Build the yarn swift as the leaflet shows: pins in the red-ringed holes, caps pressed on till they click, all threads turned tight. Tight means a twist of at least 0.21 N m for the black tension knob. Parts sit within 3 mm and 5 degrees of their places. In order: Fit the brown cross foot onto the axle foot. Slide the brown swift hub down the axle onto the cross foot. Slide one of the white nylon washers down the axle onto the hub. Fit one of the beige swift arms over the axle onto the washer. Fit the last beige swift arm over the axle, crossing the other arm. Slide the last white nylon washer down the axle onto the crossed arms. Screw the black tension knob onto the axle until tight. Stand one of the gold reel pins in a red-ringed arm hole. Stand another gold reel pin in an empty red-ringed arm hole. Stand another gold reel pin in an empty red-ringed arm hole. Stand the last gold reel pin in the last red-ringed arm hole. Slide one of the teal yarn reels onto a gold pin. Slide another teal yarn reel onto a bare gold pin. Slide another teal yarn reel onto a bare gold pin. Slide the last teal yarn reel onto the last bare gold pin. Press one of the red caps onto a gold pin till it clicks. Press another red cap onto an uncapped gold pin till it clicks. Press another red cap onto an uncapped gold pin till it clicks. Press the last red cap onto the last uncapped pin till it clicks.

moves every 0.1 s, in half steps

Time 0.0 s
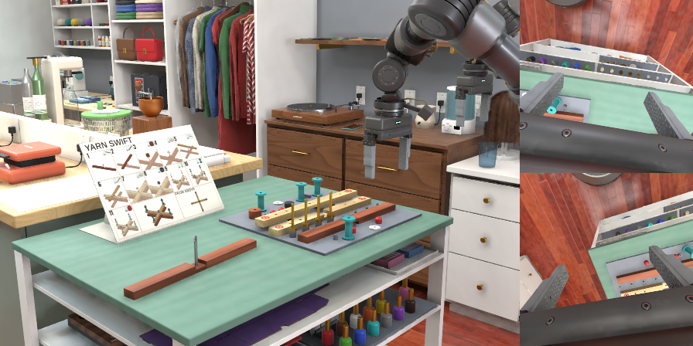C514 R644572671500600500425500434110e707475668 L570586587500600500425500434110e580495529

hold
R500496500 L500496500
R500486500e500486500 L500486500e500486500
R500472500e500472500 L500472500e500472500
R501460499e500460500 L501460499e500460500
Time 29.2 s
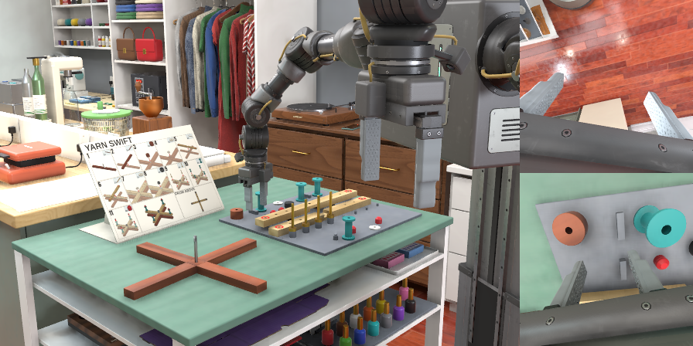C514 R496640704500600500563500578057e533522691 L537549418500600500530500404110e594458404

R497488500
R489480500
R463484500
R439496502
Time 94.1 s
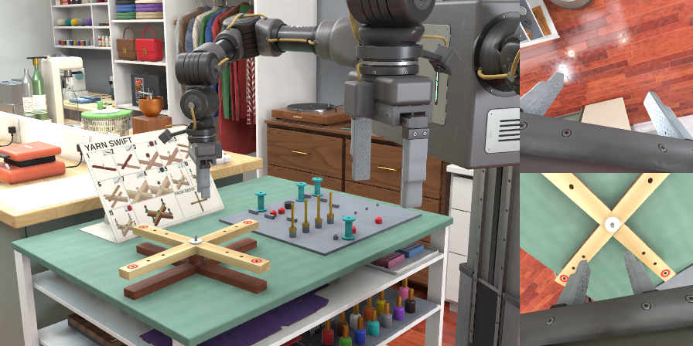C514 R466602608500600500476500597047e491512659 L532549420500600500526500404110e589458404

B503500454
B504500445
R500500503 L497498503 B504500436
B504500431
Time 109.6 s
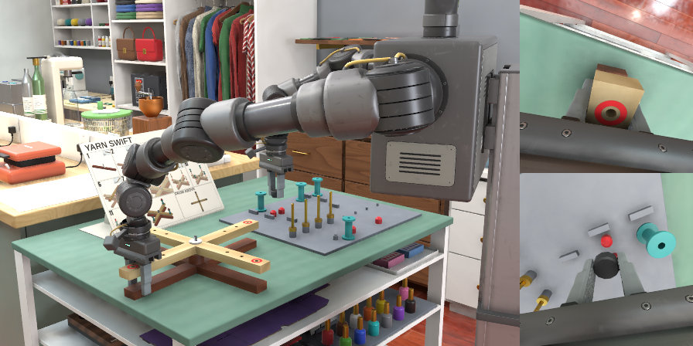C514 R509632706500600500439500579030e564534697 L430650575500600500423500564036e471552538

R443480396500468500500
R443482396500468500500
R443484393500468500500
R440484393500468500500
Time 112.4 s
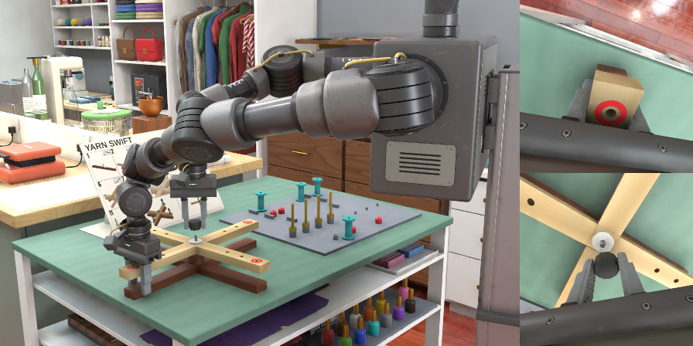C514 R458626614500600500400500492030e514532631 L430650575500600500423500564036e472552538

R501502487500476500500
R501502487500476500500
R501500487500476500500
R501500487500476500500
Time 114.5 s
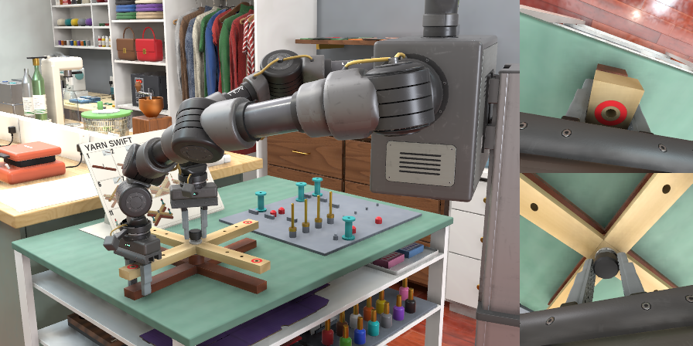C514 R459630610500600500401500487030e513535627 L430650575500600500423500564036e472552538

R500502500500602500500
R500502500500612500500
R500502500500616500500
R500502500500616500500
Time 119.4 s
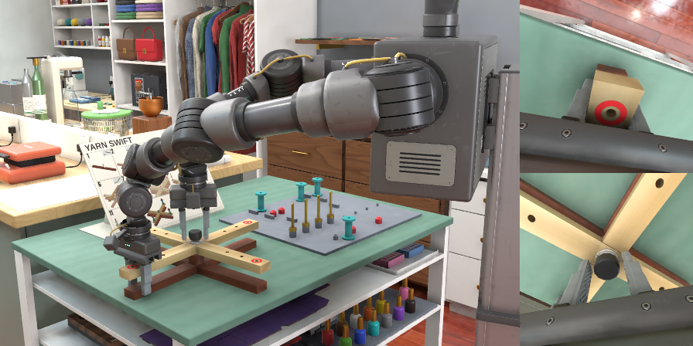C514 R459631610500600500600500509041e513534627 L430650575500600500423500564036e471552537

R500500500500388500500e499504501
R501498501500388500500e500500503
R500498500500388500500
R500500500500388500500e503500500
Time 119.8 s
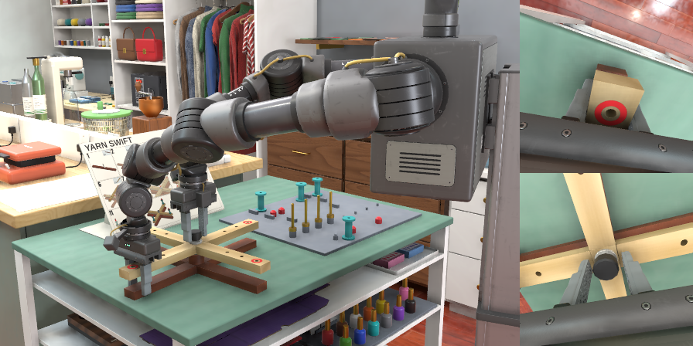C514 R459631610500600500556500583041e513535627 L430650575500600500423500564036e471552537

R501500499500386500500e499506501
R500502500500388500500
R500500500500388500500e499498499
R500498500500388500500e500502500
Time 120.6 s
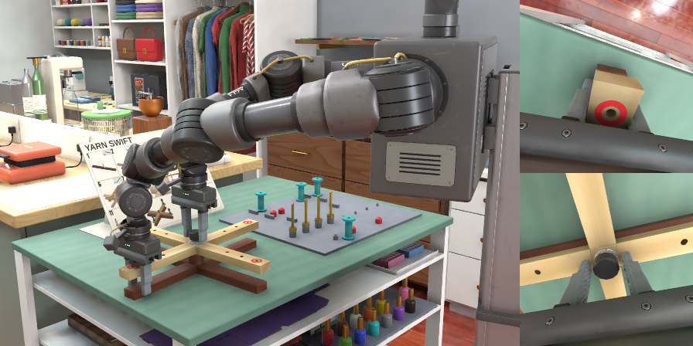C514 R459631610500600500417500556041e513535627 L430650575500600500423500564036e471552537

R500500500500388500500e503496500
R500500500500388500500e500500500
R500500500499400499500
R501500501500422500500
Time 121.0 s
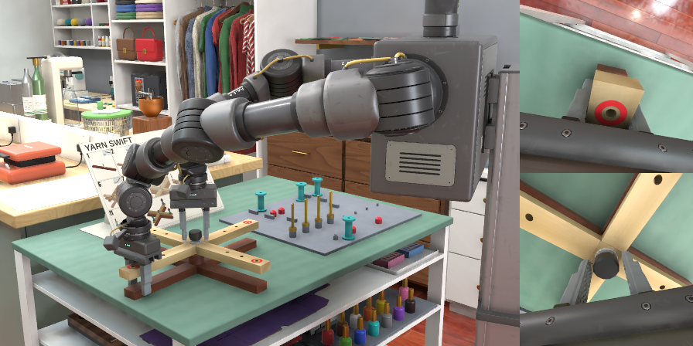C514 R459631610500600500401500486041e513534626 L430650575500600500423500564036e471552537

R500498500500452500500
R501500499500478500500
hold
hold
R500498500500500500460
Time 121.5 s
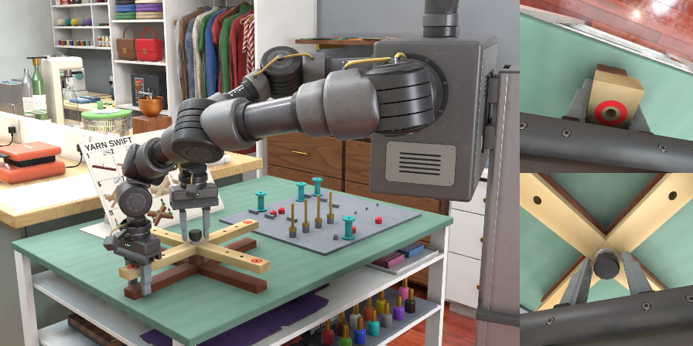C514 R459631610500600500404500471041e513533626 L430650575500600500423500564036e471552538

R500498500500500500460
R500500500500500500460
hold
R500500500500514500500
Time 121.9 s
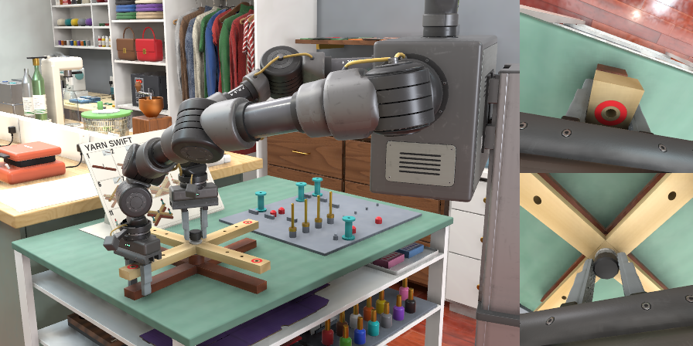C514 R459631610500600500404500471031e513533626 L430650575500600500423500564036e472552538

R500500500500538500500
R500500500500568500500
R500500500500594500500
R500500500500612500500
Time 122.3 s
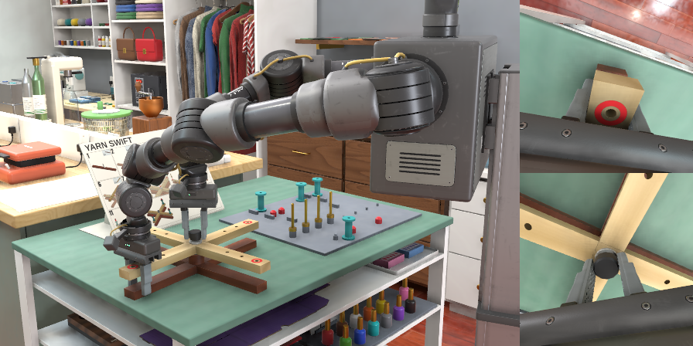C514 R459631610500600500401500514031e513535627 L430650575500600500423500564036e472552538

R500500500500618500500
R500500500500618500500
R500500500500618500500
R500500500500618500500
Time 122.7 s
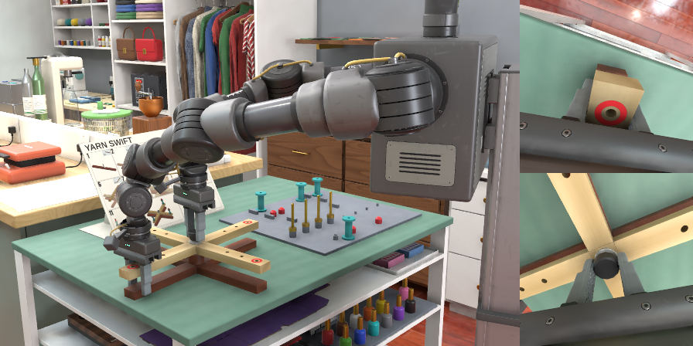C514 R459631610500600500443500582031e513540627 L430650575500600500423500564036e472552538

R499500501500618500500e499506499
R499500501500618500500
R499500501501618501500e500496503
R499500501501618501500
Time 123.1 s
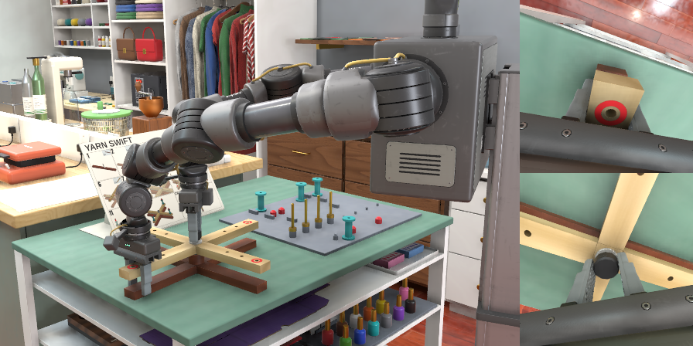C514 R459631610500600500522500597031e513542627 L430650575500600500423500564036e472552538

R499500501500618500500e500498500
R499500501500618500500e500496500
R499500501501616501500e499494501
R500500503501618501500e500498503
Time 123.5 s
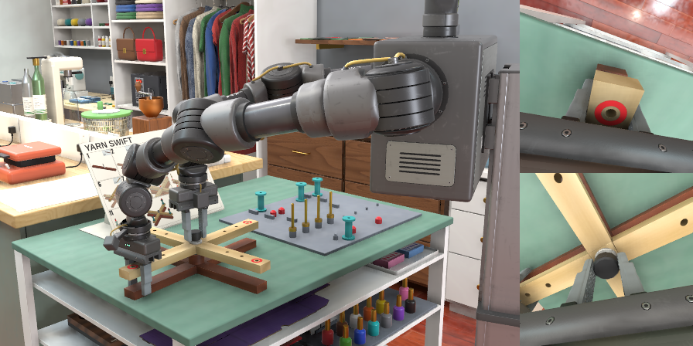C514 R459631610500600500587500550031e513541627 L430650575500600500423500564036e472552538

R500500503500616500500e500498503
R500500503500618500500e499500501
R500500503500620500500e499502501
R500500503500618500500e501502501
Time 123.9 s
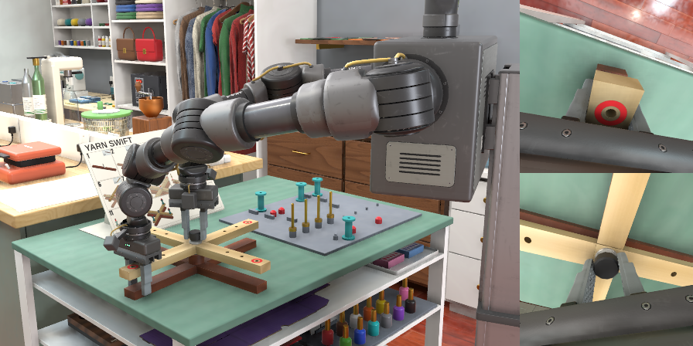C514 R459631610500600500595500470031e513542627 L430650575500600500423500564036e471552537

R500498503500616500500e497498500
R501498501500618500500e500498503
R501498501500618500500e500496503
R501498501500620500500e500498503
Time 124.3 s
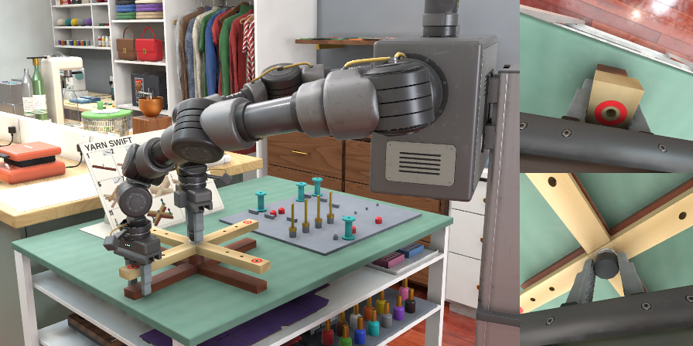C514 R459631610500600500543500410031e513542627 L430650575500600500423500564036e472552538

R501498501500620500500e499502501
R501498501500616500500e499502501
R501498501500618500500
R501498501500604500500
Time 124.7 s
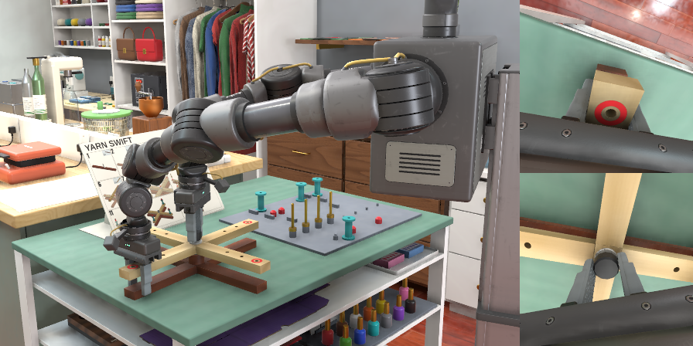C514 R459631610500600500462500407031e514543627 L430650575500600500423500564036e471552537

R501498501500580500500
R501498501500550500500
R501498501500524500500
hold
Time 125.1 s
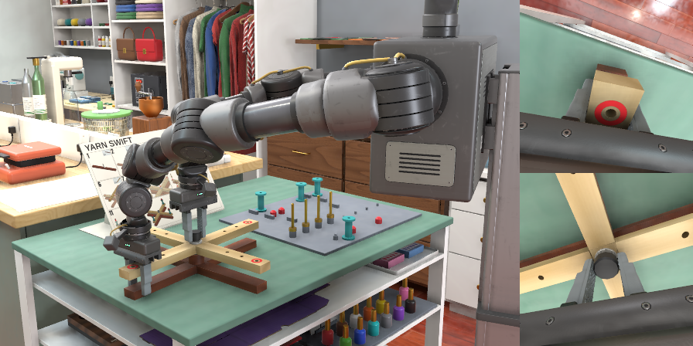C514 R459631610500600500429500429031e514545627 L430650575500600500423500564036e471552538

hold
R501498501500498500511
hold
hold
hold
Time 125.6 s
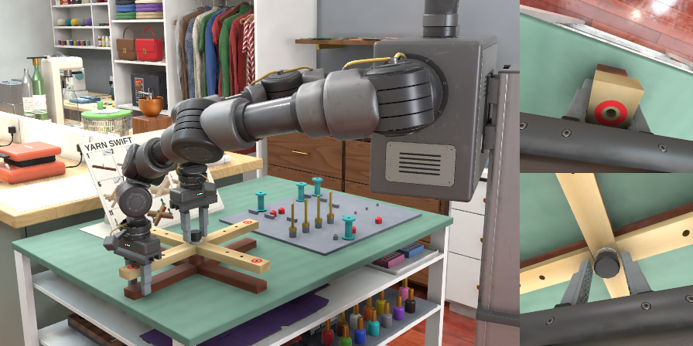C514 R459631610500600500428500430042e514545627 L430650575500600500423500564036e471552537

R500500497500494500500
R500500497500474500500
R500500497500448500500e499486501
R500500500500418500500
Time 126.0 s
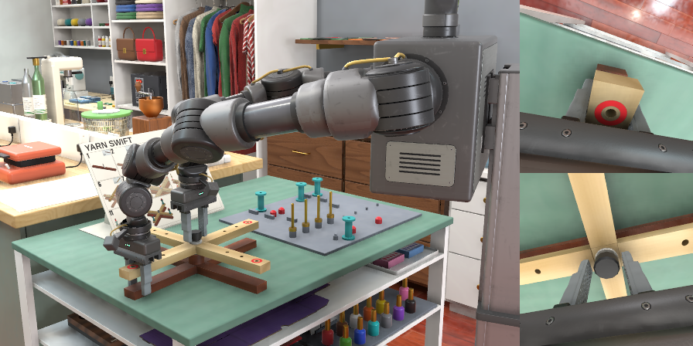C514 R459631610500600500442500419042e514544627 L430650575500600500423500564036e471552537

R500498500500396500500
R500500500500386500500
R500500500500384500500
R500500500500384500500e500470500
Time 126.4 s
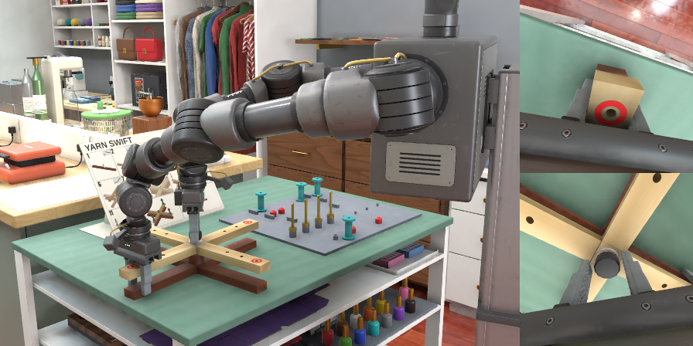C514 R459631610500600500514500401042e513540627 L430650575500600500423500564036e471552537

R501498499500384500500
R503498500500384500500
R500500500500382500500e499492499
R500500500500384500500
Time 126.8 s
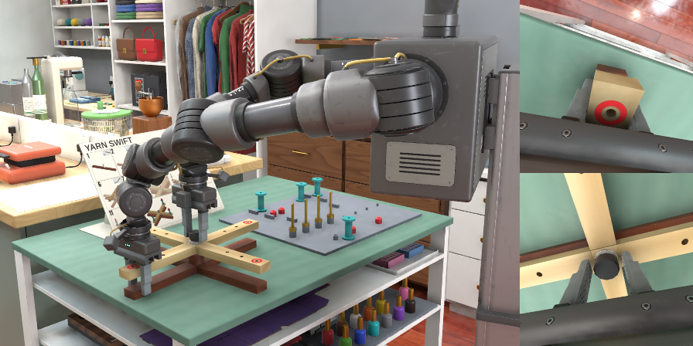C514 R459631610500600500582500443042e513535627 L430650575500600500423500564036e472552538

R500500500500384500500e499498499
R500498500500384500500e500502500
R500500500500382500500e500504500
R500500500500384500500e501500499
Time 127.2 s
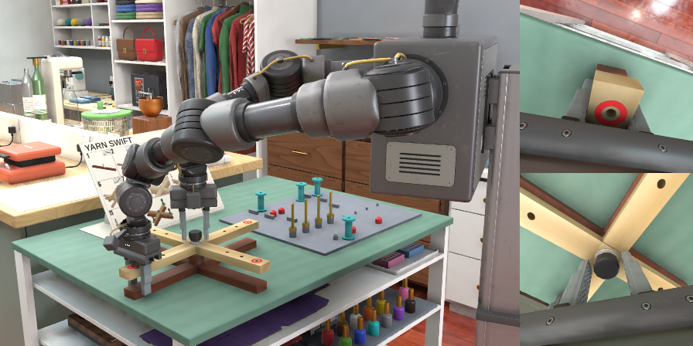C514 R459631610500600500598500521042e513535627 L430650575500600500423500564036e471552537

R500498500500384500500e499500499
R500500500500384500500e501502499
R500500500500384500500e500502500
R500500500500382500500e500500500
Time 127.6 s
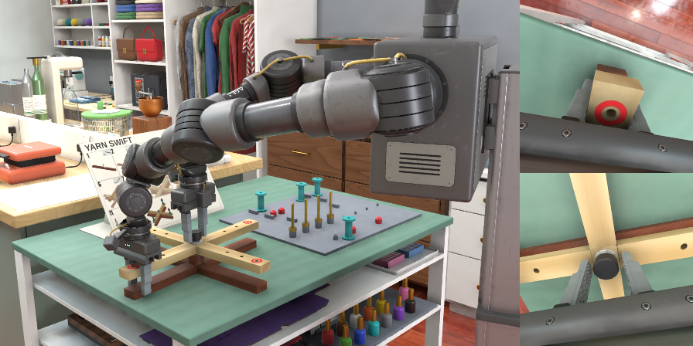C514 R459631610500600500560500580042e513535627 L430650575500600500423500564036e471552537

R500498500500382500500e500500500
R500498500499382501500e499500504
R501500499499384501500
R501502501500384500500e501498499
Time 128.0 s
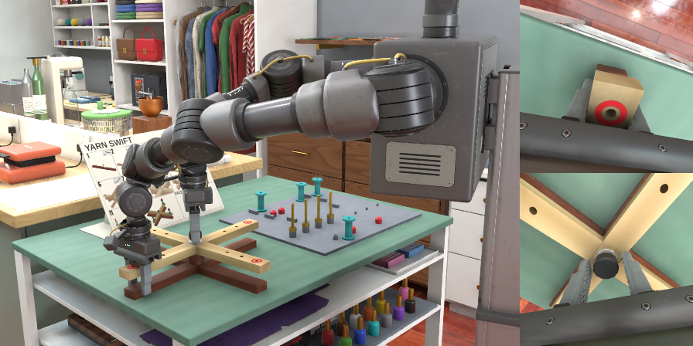C514 R459631610500600500473500596042e513534627 L430650575500600500423500564036e472552537

R500500500500384500500e499506499
R500500500500382500500e501504501
R500498500500382500500e499498499
R501500499500384500500e501500499
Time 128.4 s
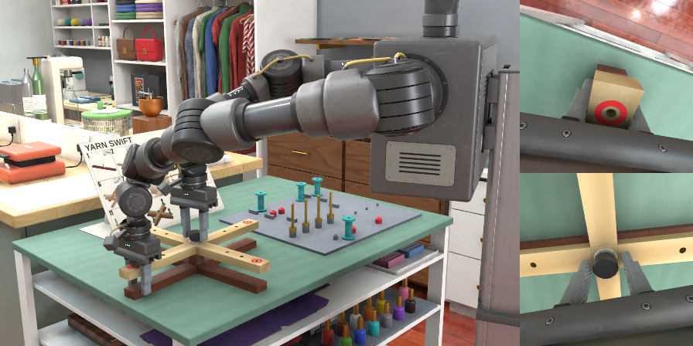C514 R459631610500600500416500554042e513535627 L430650575500600500423500564036e472552538

R500500500500388500500
R500500500500408500500e500500500
R500498500500434500500
R501500499500464500500
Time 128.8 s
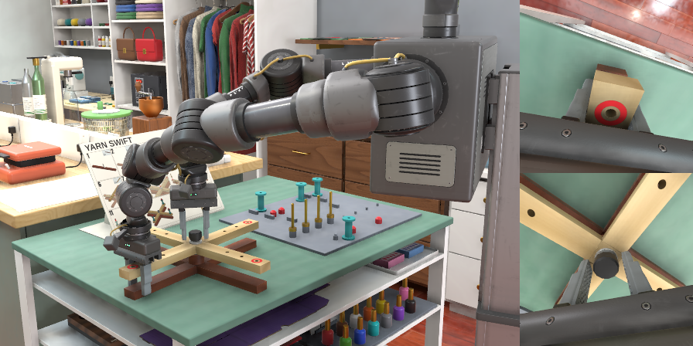C514 R459631610500600500402500483042e513534627 L430650575500600500423500564036e471552537

hold
hold
R500500500500500500460
R500500500500500500460
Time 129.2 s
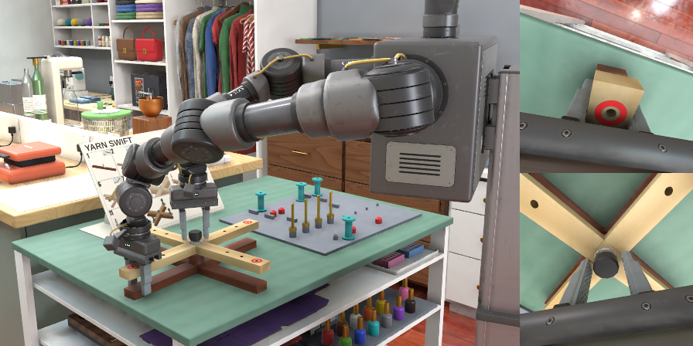C514 R459631610500600500403500477042e513534626 L430650575500600500423500564036e471552537

R501500499500500500460
R501500499500500500464
hold
hold
R501500499500504500500
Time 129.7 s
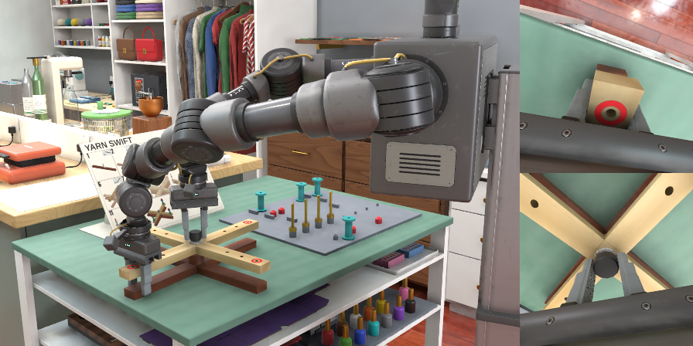C514 R459631610500600500403500477031e513534626 L430650575500600500423500564036e471552537

R501500499500526500500
R500500500500552500500
R500500500500582500500
R500500500500606500500
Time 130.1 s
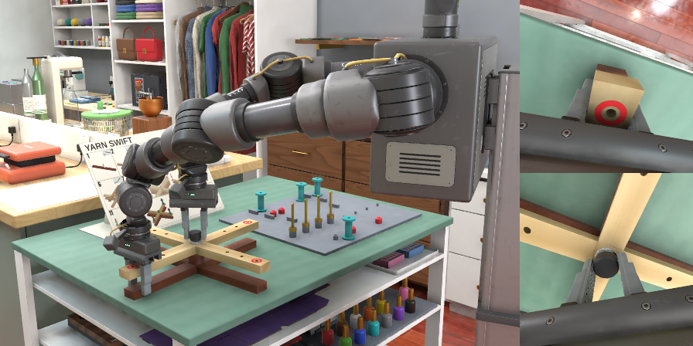C514 R459631610500600500402500519031e513536627 L430650575500600500423500564036e471552537

R499500499500616500500
R499500499500618500500
R499500499499618501500
R500500500499618501500e501514507
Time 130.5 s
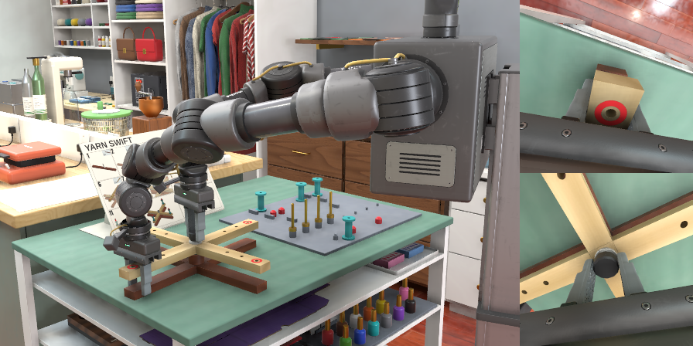C514 R459631610500600500447500585031e513541627 L430650575500600500423500564036e471552537

R500500500500620500500e501504501
R499500501500618500500
R499500501501620501500e499500501
R499500501501620501500
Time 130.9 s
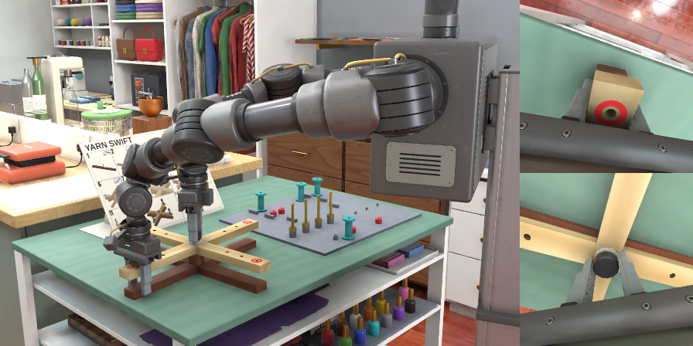C514 R459631610500600500517500599031e513542627 L430650575500600500423500564036e472552538

R499500501501618501500e497496500
R499500501500618500500e500496500
R497500503500616500500e501498499
R500500503500618500500e500500503
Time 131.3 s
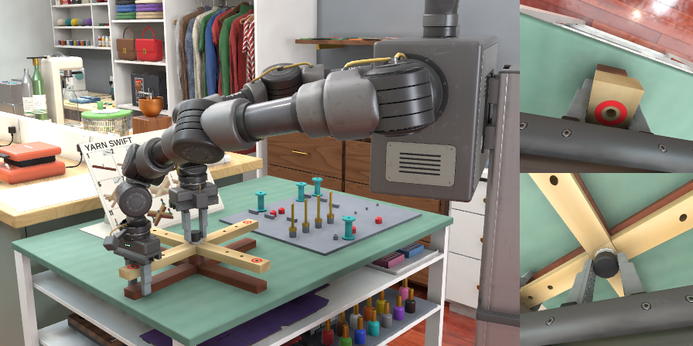C514 R459631610500600499589500545031e513542627 L430650575500600500423500564036e472552538

R500498503501618501500e497498503
R500498503501618501500e497498503
R500498503500618500500e497498500
R500498503500618500500e501500501
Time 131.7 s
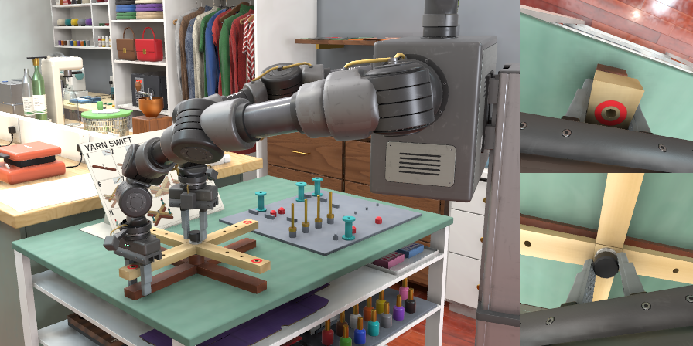C514 R459631609500600500597500474031e513542627 L430650575500600500423500564036e471552537

R501498504500618500500e501500504 L501500501
R501498504500618500500e501500504
R503498503500618500500e500496503 L500500500
R503498503500618500500e500498503
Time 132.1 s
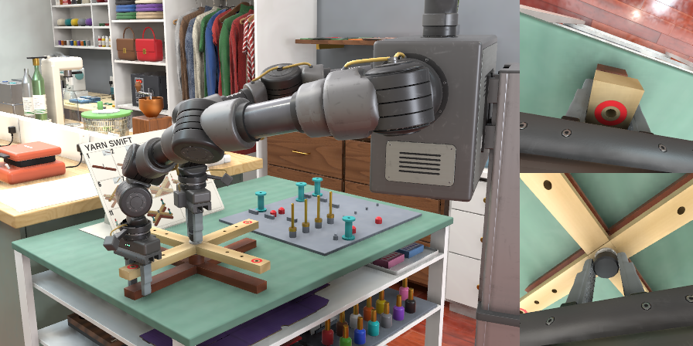C514 R458631610500600500538500407031e513542627 L430650575500600500423500564036e472552538

R501498501500618500500e501500501
R501498501500618500500e499496501
R501498501500618500500
R503498500500614500500
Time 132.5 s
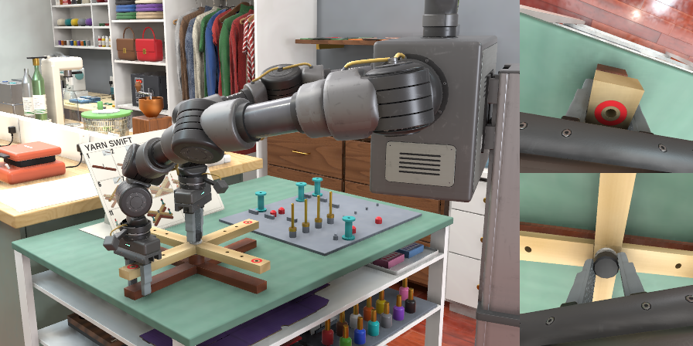C514 R458631610500600500457500410031e513542627 L430650575500600500423500564036e472552538

R503498500500592500500
R503498500500566500500
R501498499500536500500
hold
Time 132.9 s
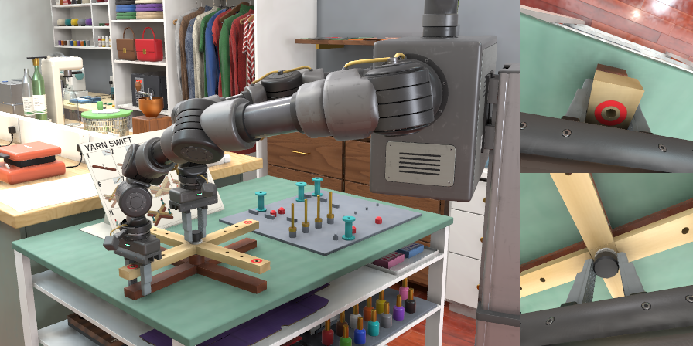C514 R459631610500600500425500434031e514545627 L430650575500600500423500564036e472552538

hold
hold
R501498499499500499511
hold
hold
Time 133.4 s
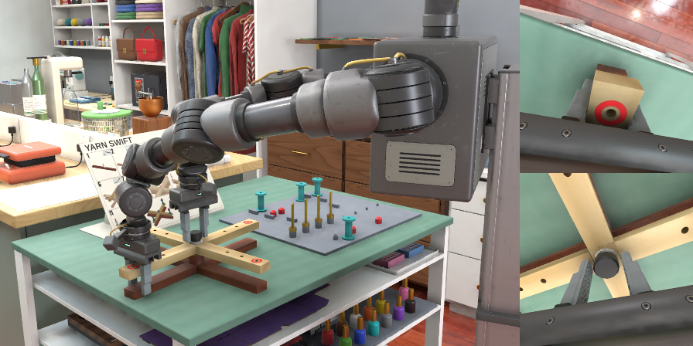C514 R459631610500600500425500434042e514545627 L430650575500600500423500564036e472552538

hold
R500500500500486500500
R500500500500462500500
R500500500500432500500
